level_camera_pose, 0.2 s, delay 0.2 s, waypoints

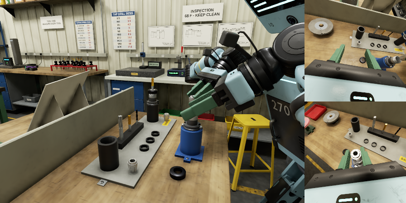R 147 164 620, -74 62 -28, -36 0 93, 31. L 86 130 374, -74 58 33, 41 0 91, 62. Camera 393, 0 29 96, 100 0 0
R537541405426562472464500593031 L521532344426558533541500591062

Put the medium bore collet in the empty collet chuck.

R537546405426562472465500594000 L521533344426558534542500591062
